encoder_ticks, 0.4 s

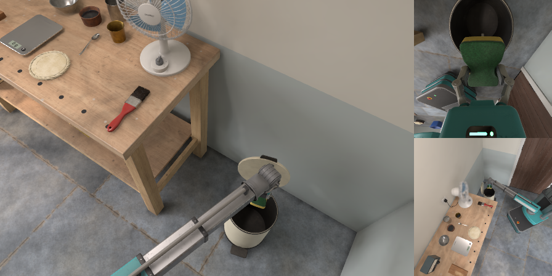R joints 64 184 201 0 -90 -34, 434 -775 548, 0 0 -100, -49 -87 0, 49. Torso joints 243. Camera 25 -440 1769, 51 -11 -85, -20 -98 1
2772,184,201,2046,1022,1660,49,243

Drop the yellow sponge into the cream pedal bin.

2772,184,201,2046,1022,1659,48,200
